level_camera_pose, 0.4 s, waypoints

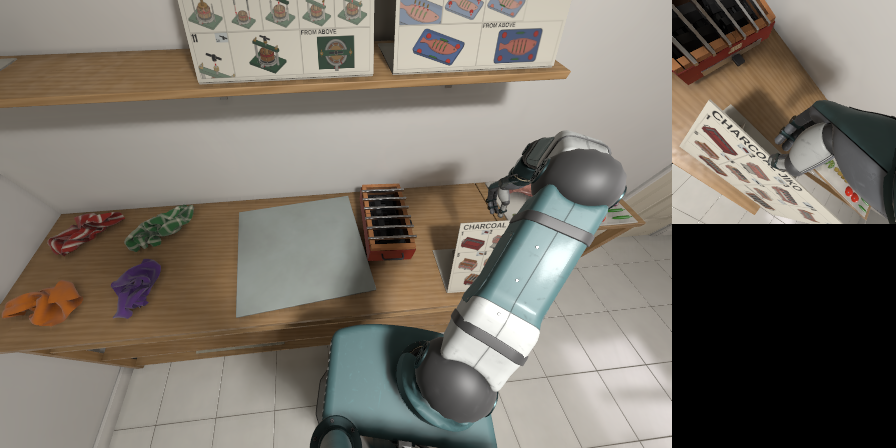R 541 657 509, 16 86 -49, -6 50 86, 17, tips 15 31 124, 21 63 125, 4 63 125. Base. Head 7 55. Camera 953, 0 82 57, 100 0 0
R635664377516586451494550586017t500500500i500500500m500500500 B500500500 E500500

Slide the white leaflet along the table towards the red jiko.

R636674372516586451494550586017
